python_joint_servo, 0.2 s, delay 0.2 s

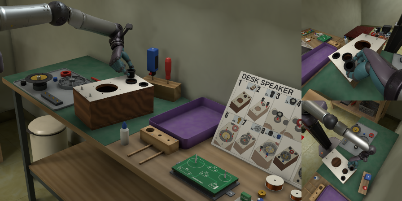R joints 6 93 30 24 105 -102 8, 668 -183 152, 21 -65 -73, -95 -31 1, 16, tips 15 24 124, 15 65 125, 7 46 63, -10 42 56, -22 42 51. Torso joints 886. Base. Camera -424 -1495 821, 62 66 -43, 73 -68 1
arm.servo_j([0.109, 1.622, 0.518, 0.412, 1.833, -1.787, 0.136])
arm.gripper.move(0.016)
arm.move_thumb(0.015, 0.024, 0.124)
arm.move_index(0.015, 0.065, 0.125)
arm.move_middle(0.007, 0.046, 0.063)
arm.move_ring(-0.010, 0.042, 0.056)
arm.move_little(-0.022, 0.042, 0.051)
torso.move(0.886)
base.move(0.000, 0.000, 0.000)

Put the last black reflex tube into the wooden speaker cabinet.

arm.servo_j([0.104, 1.645, 0.521, 0.385, 1.832, -1.777, 0.132])
arm.gripper.move(0.001)
arm.move_thumb(0.016, 0.043, 0.119)
arm.move_index(0.017, 0.047, 0.119)
arm.move_middle(0.007, 0.045, 0.063)
arm.move_little(-0.021, 0.042, 0.051)
